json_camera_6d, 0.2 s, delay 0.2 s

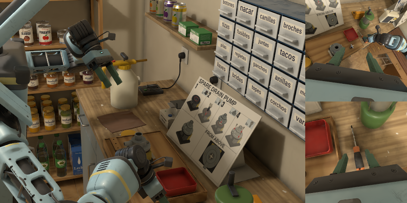R 43 318 1220, 51 74 44, 32 30 -90, 52. L -136 -66 1348, 54 84 -6, -39 18 -90, 66. Base. Camera 877, 3 -91 -42
{"right": {"position": [0.043, 0.318, 1.220], "rotation": [0.799, -0.596, 0.084, 0.322, 0.305, -0.896], "gripper": 0.052}, "left": {"position": [-0.136, -0.066, 1.348], "rotation": [0.748, -0.509, -0.426, -0.391, 0.179, -0.903], "gripper": 0.066}, "base": [0.000, 0.000, 0.000]}

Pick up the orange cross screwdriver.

{"right": {"position": [0.043, 0.318, 1.220], "rotation": [0.799, -0.596, 0.084, 0.322, 0.305, -0.896], "gripper": 0.052}, "left": {"position": [-0.119, -0.045, 1.330], "rotation": [0.592, -0.347, -0.728, -0.549, 0.488, -0.679], "gripper": 0.066}, "base": [0.000, 0.000, 0.000]}
